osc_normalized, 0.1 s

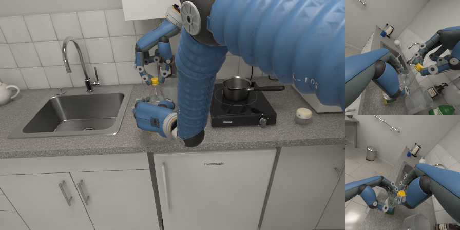R 914 -27 274, 1 2 -100, 75 67 2, 20, tips 26 52 197, 42 99 199, 11 97 199, -19 65 102. L 911 -14 169, 64 -72 -26, -74 -67 0, 56, tips 27 -31 198, 37 -112 200, 7 -113 199, -22 -109 193. Camera 252 498 648, 62 -56 -55, -70 -71 -6

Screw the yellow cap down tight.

[-0.002, 0.003, 0.002, -0.002, -0.003, -0.166, 0.94, -0.006, -0.004, 0.001, 0.000, 0.000, 0.000, 0.000, 0.000, 0.000, 0.000, 0.004, -0.011, -0.003, 0.000, 0.002, 0.000, 0.000, 0.000, 0.46, 0.000, 0.000, 0.000, 0.000, 0.000, 0.000, 0.000, 0.000, 0.000, 0.000, 0.000, 0.000]
